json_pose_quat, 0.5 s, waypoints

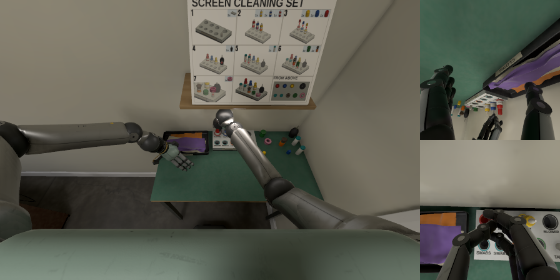R 704 -58 117, 51 1 -86, 9 -100 4, 0, tips 0 3 140, 23 -3 143, 0 13 149, -23 -3 143. L 517 150 93, 23 -39 -89, 85 52 -1, 126, tips 0 75 145, 23 -74 147, 0 -74 147, -23 -74 147. Base. Head 0 54. Camera 129 2 784, 58 0 -81, 0 -100 0
{"right": {"position": [0.704, -0.058, 0.117], "rotation": [0.007, 0.963, 0.047, 0.265], "gripper": 0.000, "thumb": [0.000, 0.003, 0.140], "index": [0.023, -0.003, 0.143], "middle": [0.000, 0.013, 0.149], "ring": [-0.023, -0.003, 0.143]}, "left": {"position": [0.517, 0.150, 0.093], "rotation": [0.203, 0.475, 0.848, -0.118], "gripper": 0.126, "thumb": [0.000, 0.075, 0.145], "index": [0.023, -0.074, 0.147], "middle": [0.000, -0.074, 0.147], "ring": [-0.023, -0.074, 0.147]}, "base": [0.000, 0.000, 0.000], "head": [0.001, 0.948]}

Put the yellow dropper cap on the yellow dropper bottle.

{"right": {"position": [0.697, -0.061, 0.117], "rotation": [0.004, 0.961, 0.045, 0.273], "thumb": [0.000, -0.002, 0.142], "index": [0.023, 0.001, 0.146], "middle": [0.000, 0.004, 0.146], "ring": [-0.023, 0.002, 0.146]}, "left": {"middle": [0.000, -0.073, 0.147]}}
